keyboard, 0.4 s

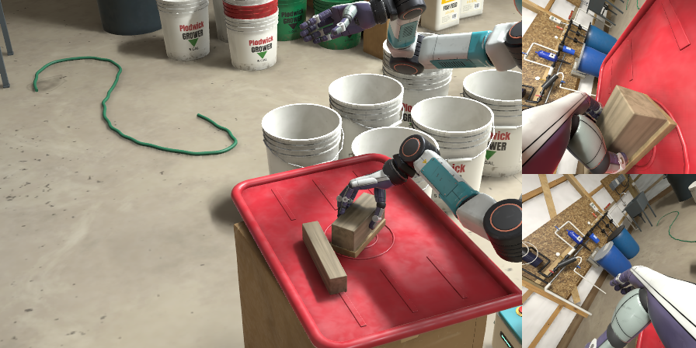R 103 641 1696, -74 19 -64, -61 21 77, 93, tips 15 -10 122, 21 103 119, 4 105 123, -13 105 119, -28 101 98. L 177 1050 1507, -30 89 -35, 84 7 -54, 56, tips 15 -9 123, 21 -79 123, 4 -81 123, -12 -82 120, -27 -75 107. Camera 1716, -3 52 85, 100 5 0

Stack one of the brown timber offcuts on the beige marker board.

R> a1 L> a1 r1 z2 thumb 0 17 3 index 1 -14 1 middle 0 -5 1 ring 0 -4 0 little 0 -1 0
